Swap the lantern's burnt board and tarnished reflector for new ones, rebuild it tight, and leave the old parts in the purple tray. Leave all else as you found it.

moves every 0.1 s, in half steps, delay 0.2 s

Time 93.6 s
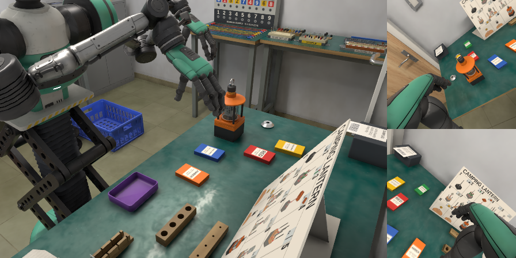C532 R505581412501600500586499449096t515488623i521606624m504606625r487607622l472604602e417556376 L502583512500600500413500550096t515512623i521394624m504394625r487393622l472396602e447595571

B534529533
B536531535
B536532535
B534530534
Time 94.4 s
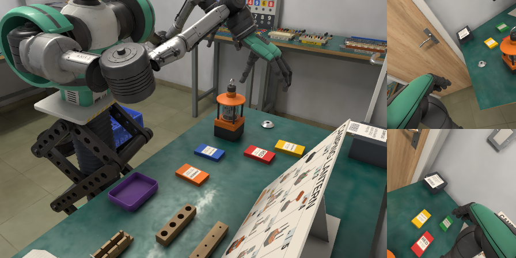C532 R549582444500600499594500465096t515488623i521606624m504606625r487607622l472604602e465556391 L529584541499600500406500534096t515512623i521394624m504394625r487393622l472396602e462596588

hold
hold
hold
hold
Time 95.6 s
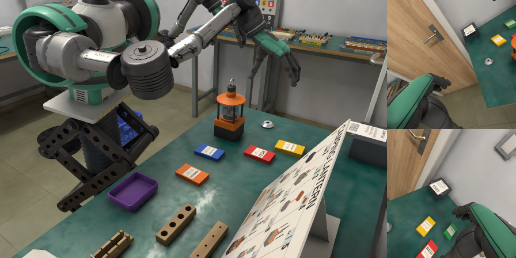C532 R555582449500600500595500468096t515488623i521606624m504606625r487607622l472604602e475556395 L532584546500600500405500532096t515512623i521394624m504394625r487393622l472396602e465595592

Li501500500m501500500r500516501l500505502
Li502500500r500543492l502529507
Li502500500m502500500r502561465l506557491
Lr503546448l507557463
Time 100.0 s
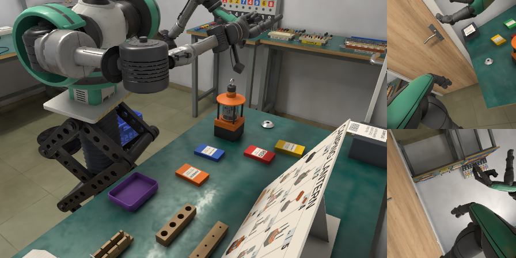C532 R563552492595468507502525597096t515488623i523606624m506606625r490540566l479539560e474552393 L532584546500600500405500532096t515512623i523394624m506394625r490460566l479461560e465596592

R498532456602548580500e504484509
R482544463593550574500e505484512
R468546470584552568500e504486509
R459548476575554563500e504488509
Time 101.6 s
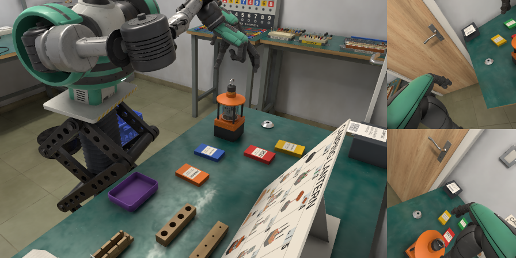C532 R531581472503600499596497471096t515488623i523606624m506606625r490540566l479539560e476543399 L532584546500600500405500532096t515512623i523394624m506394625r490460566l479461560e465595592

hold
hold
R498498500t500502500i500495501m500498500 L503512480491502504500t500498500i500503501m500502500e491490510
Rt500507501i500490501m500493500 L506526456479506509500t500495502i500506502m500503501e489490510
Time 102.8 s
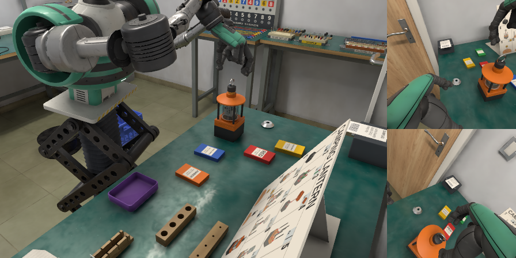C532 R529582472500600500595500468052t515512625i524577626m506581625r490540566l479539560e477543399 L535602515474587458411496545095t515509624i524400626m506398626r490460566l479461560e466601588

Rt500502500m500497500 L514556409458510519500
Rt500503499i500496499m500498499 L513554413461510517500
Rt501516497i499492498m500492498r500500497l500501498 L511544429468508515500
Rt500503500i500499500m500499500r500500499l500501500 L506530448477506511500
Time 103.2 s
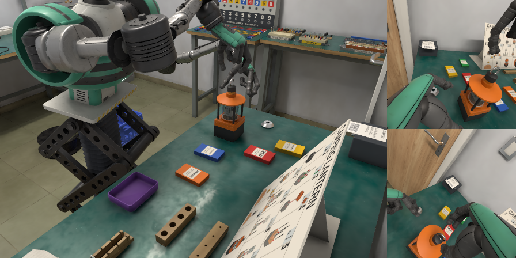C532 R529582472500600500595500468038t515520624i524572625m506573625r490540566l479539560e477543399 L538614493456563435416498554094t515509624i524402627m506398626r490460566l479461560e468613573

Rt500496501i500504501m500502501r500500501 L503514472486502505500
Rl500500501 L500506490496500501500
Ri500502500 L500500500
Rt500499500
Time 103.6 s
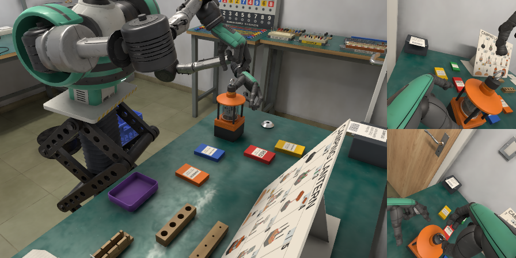C532 R529582472500600500595500468036t515522624i524572625m506572625r490540566l479540560e477543399 L539618485452553430418500557094t515509624i524402627m506398626r490460566l479461560e469616567

hold
hold
L491514487
L480530473
L474536461
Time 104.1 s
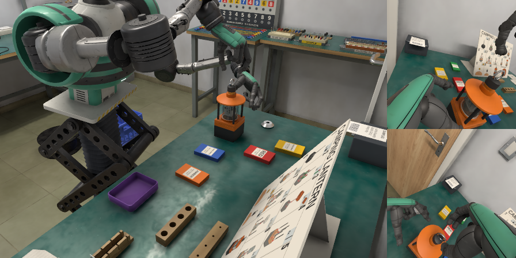C532 R529582472500600500595500468037t515521624i524573625m506572625r490540566l479539560e477543399 L539618485452553430418500557094t515509624i524402627m506398626r490460566l479461560e469616567

L473536460t500497501i500496499m500502500
L477530466t500496501i500495499m500501500e480514481
L481522475t500487502i500501500m500505500r500500498l500500498
L489510485t500499500i500501500m500502500r500500499l500501500
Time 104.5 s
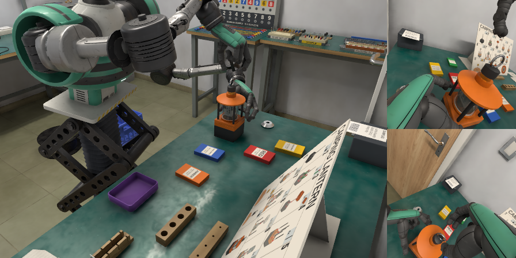C532 R529582472500600500595500468037t515521624i524573625m506572625r490540566l479539560e477543399 L533627477452553430418500557092t515506625i524400626m506399626r490460566l479461560e464619563

Lt500495501i500501500m500504500l500500499
L500500500t500484501i500504500m500509500r500500498l500500498
Lt501472500i500509501m500514499r500500497l501500497
Lt500476500m500511500l501499497
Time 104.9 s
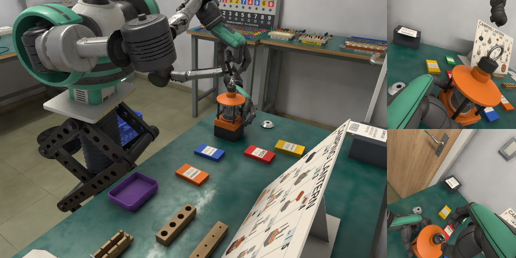C532 R529582472500600500595500468037t515521624i524573625m506572625r490540566l479539560e477543399 L531628475452553430418500557077t515498626i523406628m506405626r490460565l478461558e463620562

Lt500476498i499511500m500509499r500500497
Lr500500497l500499498
Lr500500497l500500498
Li500508500m500510500r500500497l500500498
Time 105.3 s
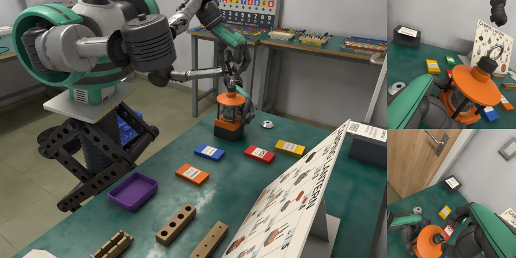C532 R529582472500600500595500468037t515521624i524573625m506572625r490540566l479539560e477543399 L531628475452553430418499557071t516495626i523409628m506409625r490460561l479460555e463620562

hold
R500502500t500501500 Lr499499498l500499498
R501520496t500507499i500497500m500497499r500500499l500500499
R501540494t500501500i500499500m500499500l500499500
R501554494t500508498i500496499m500496499l500500499 Lm500510499r500499499l500499499
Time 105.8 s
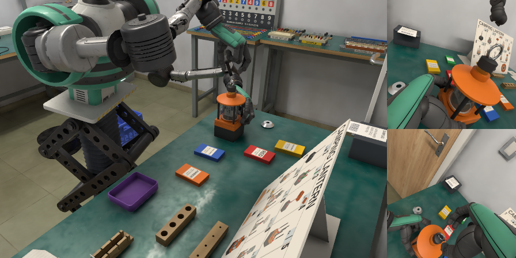C532 R529582472500600500595500468036t515522624i524572625m506572625r490540566l479539560e476544399 L531628475452553430418500557071t516495626i523409627m506409625r490459558l478459552e463620562

R500560498t500498500i500501500m500501500l501500500
R500550500r500500501e499518494
R500534500t500499501i500499501m500499501 Lr500498499
R500516500t500503501i500496501m500496501
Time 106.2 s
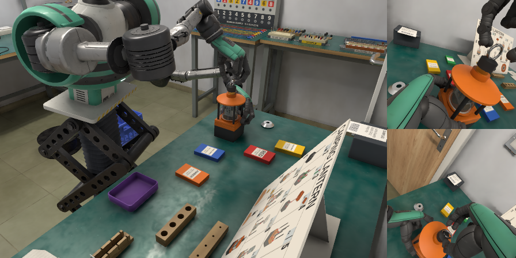C532 R529592471500600500595500468028t515527623i524570625m506570625r490540565l479539559e477548398 L531628475452553430418499557071t516495626i524409627m507409625r490459557l478458551e463620563

Ri500495500
Rt500504500i500493500m500495500
Rt500501500i500498500m500499500
Rt500507498i499495498m500496498r500500499l500500499
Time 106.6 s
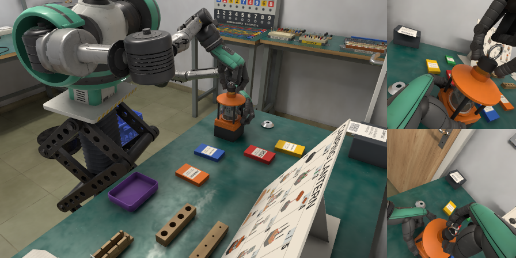C532 R529597471500600500595500468025t515527625i524567626m506567626r490540566l479539559e477550398 L531628475452553430418499557071t516495626i524409627m507409625r490457556l478458551e463620563

Rt501517495i499491497m500493497r500500497l500500498
Rt502524491i498487495m500489495l500500497
R500498500500492500500i498487496r500500497
R500498500500454500500t502523492i498486496m500489496r500500497l501500498 L500498500
R498498500502414500500t501517495i499489497m500492497r500500497l501501498e462508435 Lt499475498i499511500m499513499
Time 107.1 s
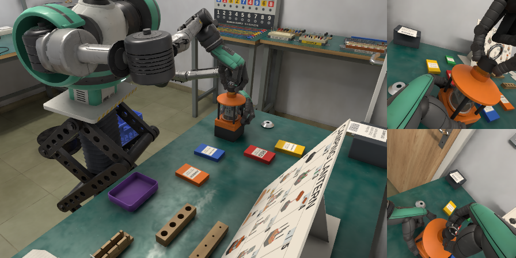C532 R529597471500600500595500468020t516530624i524565625m506565625r490540564l479539557e477550398 L531628475452553430418499557071t516495626i524409627m507409625r490457556l478458551e463620563

R497498497502394500500t501520493i498487496m500491496r500500497l500501498
R499498498502390500500t502523492i498486496m499489496r500500497l500500498
R500498500502394499500t502526490i497485495m499488495l500500498
R500498500502398499500r499501498l500501498
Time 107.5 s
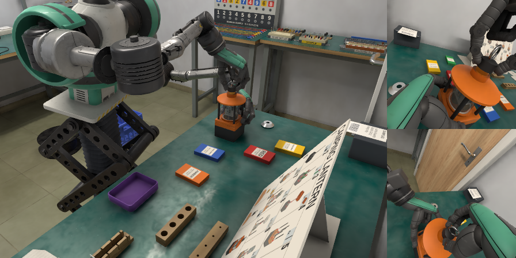C532 R529597471499600499598501519020t516530624i524565625m506564624r491540560l479540555e470551387 L531628475452553430418500557070t515495626i523409627m506409625r490457556l478458551e463620562

R500496498502400499500l500501498
R500496498500402500500r500501498
R502496500500398500500
R502496500500392498500e538518555
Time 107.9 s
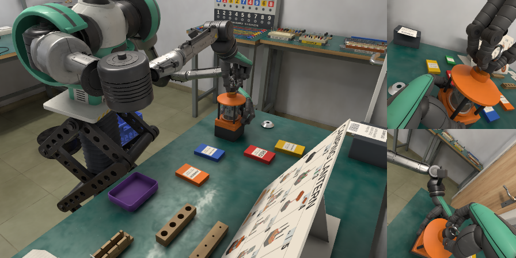C532 R529598470500600500551500586019t516531624i524565625m505564624r490541558l479541552e468559384 L531628475452553430418499557070t515494626i523409627m506409625r490457556l478458551e463620562

R500496500500390498500r499502499l500501499
R500496500500388500500
R500496502500388500500
R500498502500392498500t501521492i498487496m500490496e544476609
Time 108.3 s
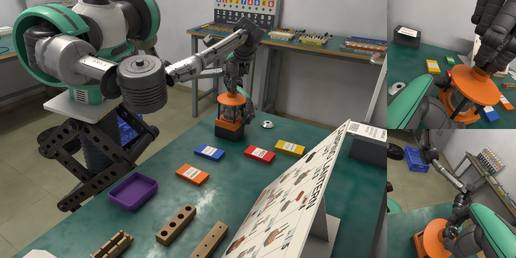C532 R530598470500600500486500599019t516531624i524565625m505564624r490542556l478541551e474562393 L531628475452553430418499557070t515494626i523409627m506409625r490457556l478458551e463620563

R500496502500424498500t500509498i499495499m500496499
R500496500498466500500t500499500i500501500m500501500
R499498498t500499500i500501500m500501500
Rt500499500i500502500m500502500
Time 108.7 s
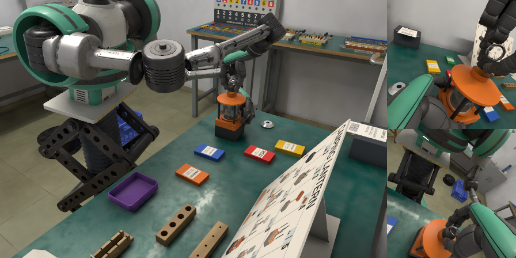C532 R530597471500600501424499565019t516530624i524565625m505564625r490543556l478542551e482559413 L531628475452553430418500557070t515494626i523409627m506409625r490457556l478458551e463620562

Rt500499500i500502500m500502500
Rt500498500i500504500m500504500
Rt500498500
R500500500500502500500t500498499m500501500
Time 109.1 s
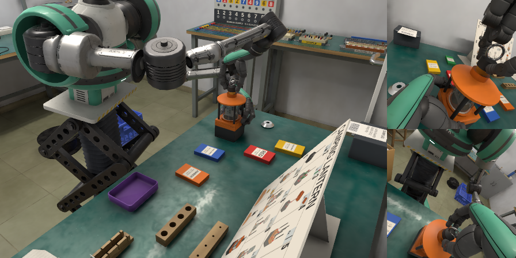C532 R529597470500600500422500562026t516527624i524568626m505567625r490543556l478542551e482558414 L531628475452553430418499557070t515494626i523409627m506409625r490457556l478458551e463620562

R500500500499534498500
R500500500499576498500t500499500r500498504l500500502e475514418
R499500498500602500500t499499501m501501500r500499504l500499504
R497500497502608500500r500499507l501498506
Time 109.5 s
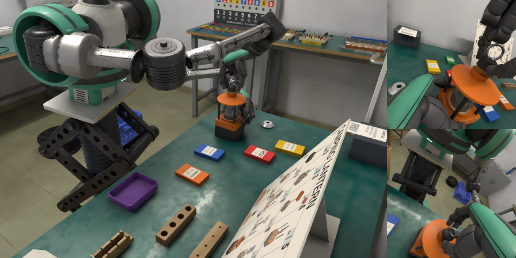C532 R530597471501600499433501575030t516525624i524570626m505569625r490543556l478542551e480560406 L531628475452553430418499557070t515494626i523409627m506409625r490457556l478458551e463620562

R498498501502608500500r500499505l500499503e450498408
R498498501502608500500r500499505l500500502
R498498501502606499500r500500502l500500502
R498500501502602499500r500500502
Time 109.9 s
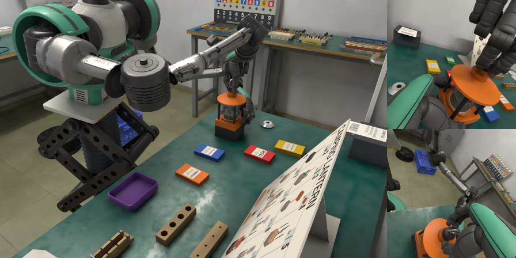C532 R530597470500600498495502600032t515524625i524570626m506570625r490541563l478540556e473561392 L531628475452553430418499557070t515494626i523409627m506409625r490457556l478458551e463620562

R498498501502600500500
R498498501502600500500l501500501
R497500503500602500500e511466513
R499500504500604500500l500499501
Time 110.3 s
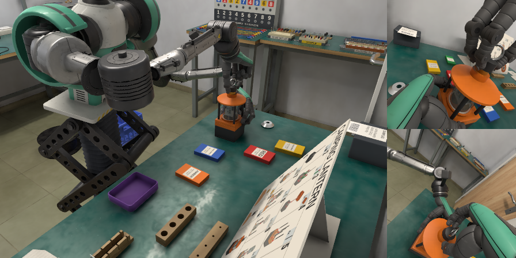C532 R529597470500600499565501576032t515524625i524570626m506570625r490540566l478540558e467555382 L531628475452553430418499557070t515494626i523409627m506409625r490457556l478458551e463620562

R501500502500606500500l500499501
R501498502500608500500t500503500i500498500m500499500e543478570
R502498500498610500500t500506500i500494500m500496500
R500498500498606500500m500496500
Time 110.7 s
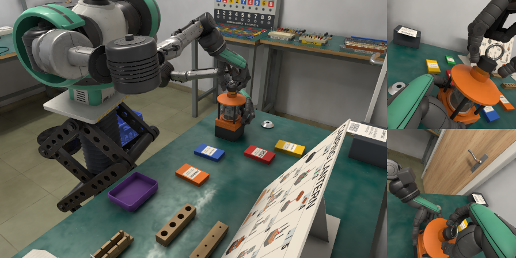C532 R529597471500600500600500501032t515524625i524570626m506570625r490540566l478539559e473548392 L531628475452553430418499557070t515494626i523409627m506409625r490457556l478458551e463620563

R498502501498572501500t500505500i500494500m500496500
R500502500498526501500t500500499i500499500m500496501
R498502500498472501500t501509497i499495498m500496498r500500499e491492477
R496500499500426502500t502520494i498491497m500492496r500500497l501500497
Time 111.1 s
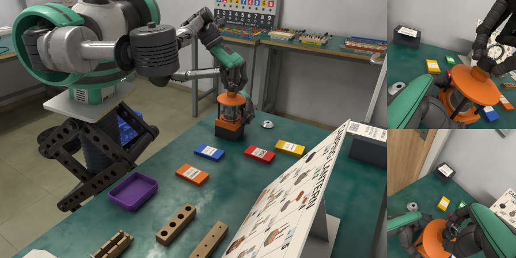C532 R529597471501600500583499445023t515528625i524565626m506567625r490540566l478539559e479548404 L531628475452553430418499557070t515494626i523409627m506409625r490457556l478458551e463620562

R496498499500400502500t502524492i498488496m500490495
R498498500500394500500t502525491i498487496m500488495r500500497e454512417
R498498500502392500500t502525490i498486495r500500497l501501498
R498498500502392500500l501501498e460518443
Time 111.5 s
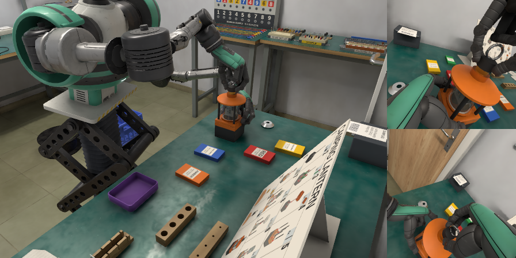C532 R529597471500600499600500494019t516531624i524564625m506566625r490540563l479539557e472549390 L531628475452553430418499557070t515494626i523409627m506409625r490457556l478458551e463620563

R500496498502396500500m499487495r500500497l500500498
R502496499502400500500l500500498
R502496499502400500500r500501497l500500498
R502496500502400500500
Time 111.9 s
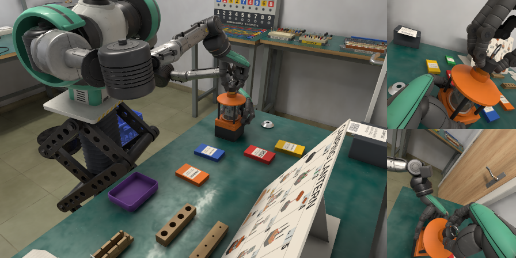C532 R529598470500600498576501565018t516532624i524564625m506566625r490540560l479540554e467553382 L531628475452553430418500557070t515494626i523409627m506409625r490457556l478458551e463620563

R502496500502398500500t501525491r500501498l500501498
R500496500500394498500e538522556
R500496502500392498500 Lt501475498i500512500
R500496502500392500500t500525490i498487496m500488495r500501499l500501499
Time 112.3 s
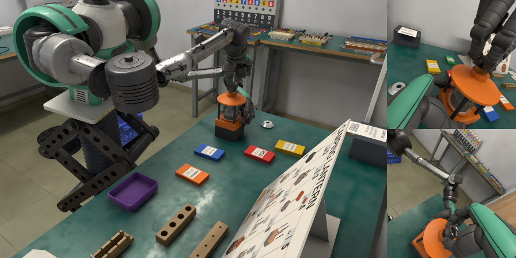C532 R529598470500600499512501599018t516531624i524564625m506565625r490541557l478541552e472560390 L531628475452553430418499557070t515494626i523409627m506409625r490457556l478458551e463620563

R500498502500392500500e545488602
R501498502498396500500t500521492i498489497m500490496
R500496502498428500500t500509498i499495499m500495499
R498498500498466500500t501500500i500501500m499500500r500499501l500499501
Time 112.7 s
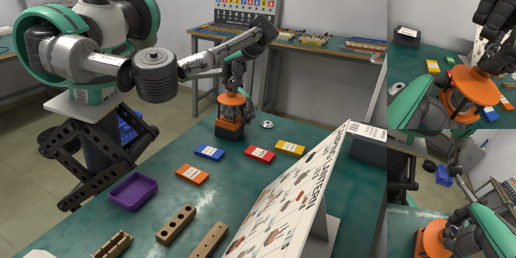C532 R530598470500600500446500584018t516531624i524564625m506565625r490542556l478542551e479560404 L531628475452553430418499557070t515495626i523409626m506409625r490457556l478458551e463620562

Rt500499500m500501500
R500498498t500499500i500502500m500502500
Rt500499500i500502500m500502500
Rt500496500i500504500m500504500
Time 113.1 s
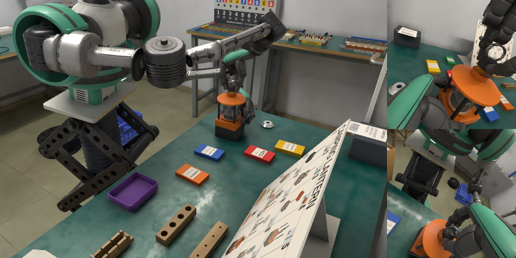C532 R529597471500600500421500562022t516529625i524565625m505566625r490541557l478541552e482558415 L531628475452553430418500557070t515495626i523409626m506409625r490457556l478458551e463620562

Rt499495500r500500503l501500502
Rt499495500m501501500l501499505
R498500500500504500500t499498500i499501500
R498500500500536500500r500499505l500500503
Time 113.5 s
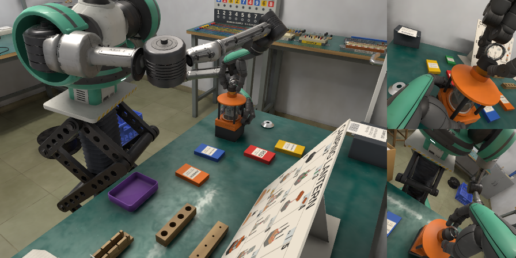C532 R530597471500600500421501562030t516525625i524569625m506570625r490541558l478541552e482558415 L531628475452553430418499557070t515494626i523409626m506409625r490457556l478458551e463620562

R498500500500576500500i500501500l500500502e475512416
R499500498500602500500m500501500r500500504
R497498497502608500500l500500502
R496498499502608499500l500500501e450496408
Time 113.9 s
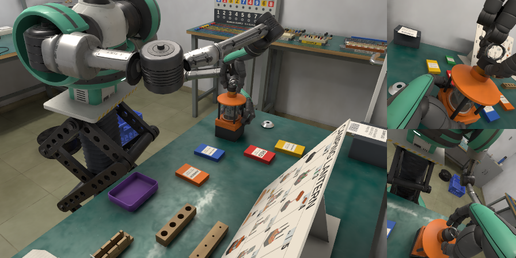C532 R530597471501600499441501580032t515523625i524570625m506570625r490540564l478540557e480559406 L531628475452553430418499557070t515494626i523409626m506409625r490457556l478458551e463620562

R498498501502608499500r500500501
R498498501502604499500l501499501
R498498501502600500500
R498498501502596500500
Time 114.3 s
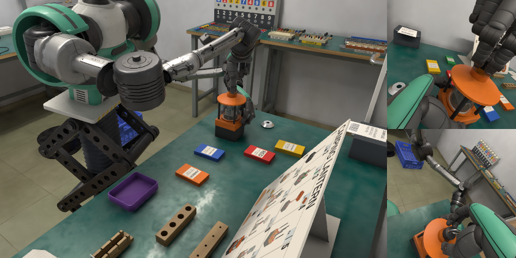C532 R529597470500600499525501597033t515523625i524570625m506571625r490540566l478540559e469557385 L531628475452553430418499557070t515494626i523409626m506409625r490457556l478458551e463620562

R498498501500596500500e495456495
R498500501500600500500
R500500502500606500500
R500498502500608498500
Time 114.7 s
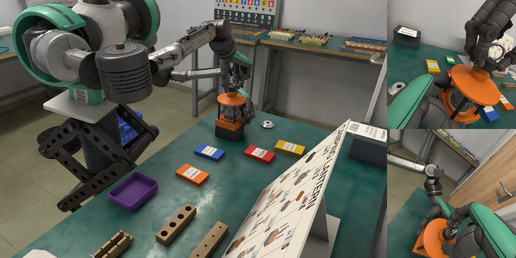C532 R529597470500600499576501565033t515523625i524570625m506571625r490540566l479539560e467551382 L531628475452553430418499557070t515494626i523409626m506409625r490457556l478458551e463620562

R500498502500608498500t500502500i500499500m500499500e543476570
R501500502500608500500t500506500i500495500m500495500
R501500502498608501500i500495500
R500498502498576501500t500506500i500495500m500495500
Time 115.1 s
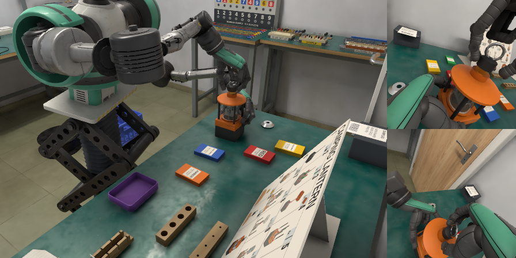C532 R529597471501600500599499483031t515524625i524570625m506570625r490540566l479539560e475545396 L531628475452553430418499557070t515494626i523409626m506409625r490457556l478458551e463620563

Rt500503499i500498499m500499499
R496500499500478502500t501513496i499494498m500494497r500500498l500500498e491492479
R497500497500430502500t502523492i498489497m499489496r500500497
R499498498500402500500t503526490i498486496m499487495l501500497
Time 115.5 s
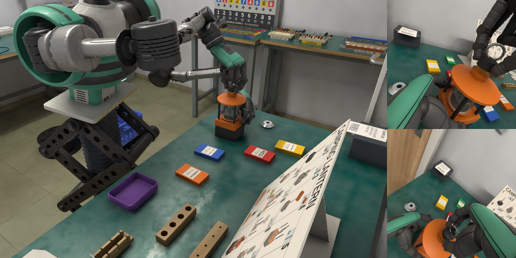C532 R529597471501600500583499445022t515529624i524565625m506566625r490540566l479539560e478545403 L531628475452553430418499557070t515494626i523409626m506409625r490457556l478458551e463620562

R498498500500394500500t502525490r500500497e456510419
R498498500500392500500t502526490i498486495m500487495r500500497l501500497
R498498500500392500500
R499498498502394500500r499500497l500500498
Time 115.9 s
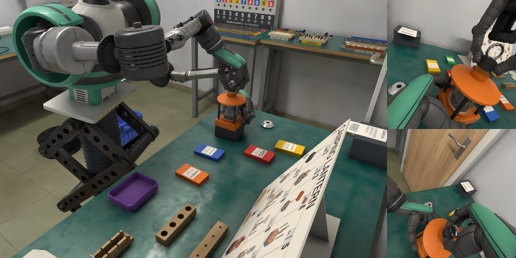C532 R529597471500600499599500511019t516531624i524564625m506565625r491540562l480539556e470546387 L531628475452553430418499557070t515494626i523409626m506409625r490457556l478458551e463620562

R500498498502398500500t501526490l500500498
R502498499502402500500r500501497
R502498500502404500500l500501498
R500498500502402500500e527532533
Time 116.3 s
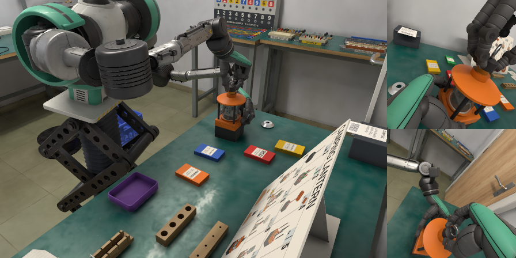C532 R529597470500600498565501576019t516531624i524564625m506565625r490540559l479539553e467553383 L531628475452553430418499557070t515495626i523409626m506409625r490457556l478458551e463620562

R500498500502396500500
R500498500502392500500r499501499l500501499
R501498502500392500500
R501498502500392500500e546488600
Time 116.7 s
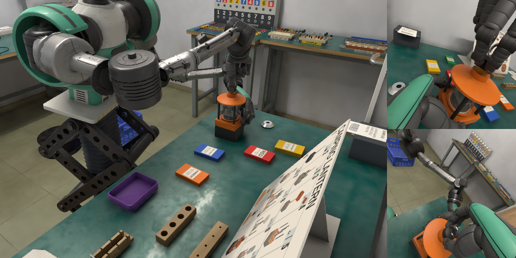C532 R529597470500600499497501600019t515531624i524564625m506565625r491541557l479540552e474560393 L531628475452553430418499557070t515495626i523409626m506409625r490457556l478458551e463620563

R500498502500392500500t502525491i498488496r500501499l500501500
R500496502499420498500t501512497i499494499m500494498r500501500
R498498501498460500500t500499500i500501500m500500501r500499500l500499500
Rm500501500r500499500l500499500
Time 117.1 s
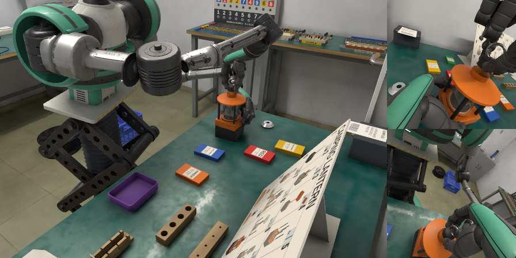C532 R530597471500600500428500570019t515530624i524564625m506565625r490542556l478542551e482557412 L531628475452553430418500557070t515495625i523409626m506409625r490457556l478458551e463620562

Rt500499500i500502500m500502500
Rt500500499i500502500m500503500
Rt500498500i500503500m500503500 Lt501475498i498512501m501513499
Rt500497500
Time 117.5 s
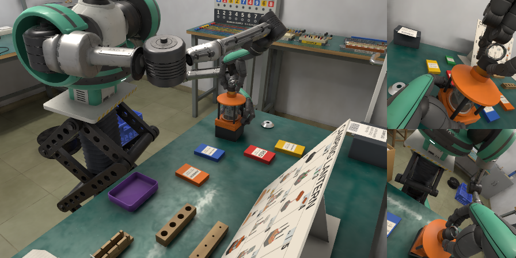C532 R529597470500600500422500562024t515527624i524566625m507567625r490541556l478541551e482557414 L531628475452553430418500557070t515495625i523409626m506409625r490457556l478458551e463620562

Rt500498500
hold
R500498498500528498500t500499500i500501500m500501500r500499502l500500503
R500498498500570498500i499502500r500499506l501499503e478510423
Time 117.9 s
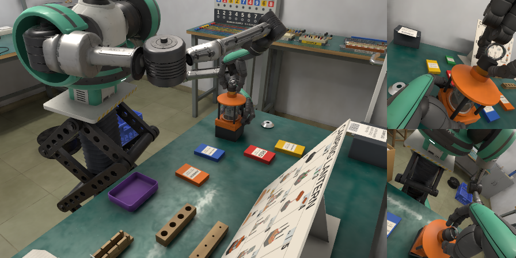C532 R529597471500600499422500562029t515524624i524568625m507569625r490541556l478541551e482557414 L531628475452553430418499557070t515494625i522409627m506409625r490457556l478458551e463620562

R499498498500598500500r500499505l501499506
R496498499502606500500
R498498500502608500500r500500502l500499504e451496406
R498498501502608499500r500500502l500500502
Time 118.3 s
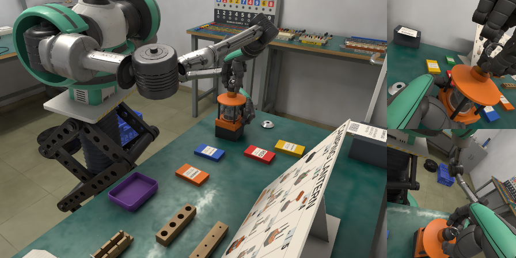C532 R530597470501600498472502596031t515524624i524570625m507570625r490540562l479540557e476559397 L531628475452553430418499557070t515494625i522409627m507409625r490457556l478458551e463620562

R498498501502606499500r500500502
R498498501502600499500r500500502l501500501
R498498501502596500500e479452476
R497500503502594500500r500501502
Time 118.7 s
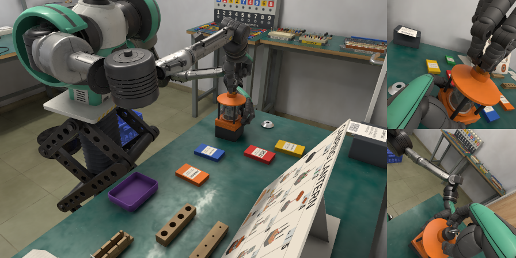C532 R529597470501600498547501588031t515524624i523570625m507570625r490540564l478539559e467554383 L531628475452553430418499557070t515494625i522409627m507409625r490457556l478458551e463620563

R497500503502596500500
R498500501500602500500
R501498502500606500500e532470547
R501498502500608500500
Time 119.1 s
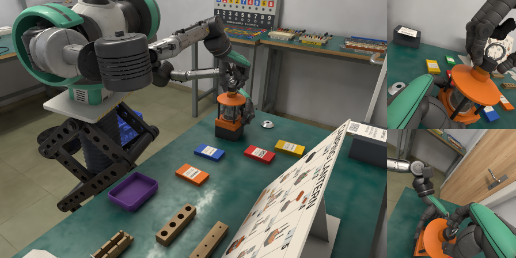C532 R529597470500600499593500537031t515524624i523570625m507570625r490540566l479539560e468546385 L531628475452553430418499557070t515494625i522409627m507409625r490457556l478458551e463620562

R502500500498608500500t500505500i500496500m500495500 Li500513500m500513499
R502500500498608500500e544486591
R500498502498588500500i500496500m500494500
R498498501498546500500t500504500i500496500m500496500
